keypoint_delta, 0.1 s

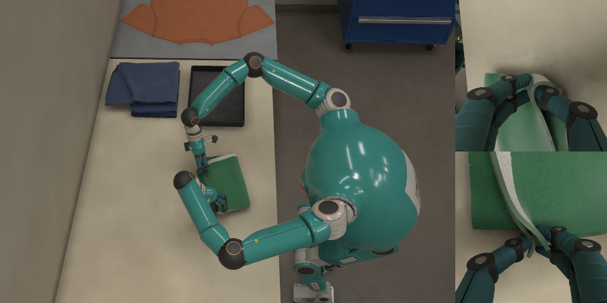R -101 1621 1081, 13 94 -31, 33 -34 -88, 2, tips 0 -7 146, 12 12 147, -12 12 148. L -25 1607 898, 50 86 6, -86 51 -11, 0, tips 0 9 147, 12 -7 147, -12 -7 148. Base. Camera 1651, 0 81 58, 100 0 0

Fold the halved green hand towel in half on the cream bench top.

R500500500501499497498503505t500519490i500485493m500485493 L500500500t500487494i500509496m500511495
